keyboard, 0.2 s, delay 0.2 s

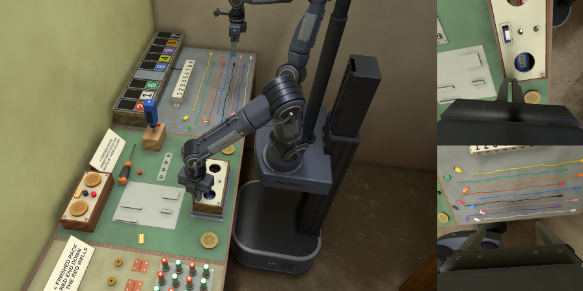R 87 798 1380, 0 100 0, 17 0 99, 110. L -59 977 685, 0 100 0, 92 0 -39, 8. Base. Camera 1890, 1 72 69, 100 -2 0

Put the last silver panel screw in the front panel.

L> f5 x8
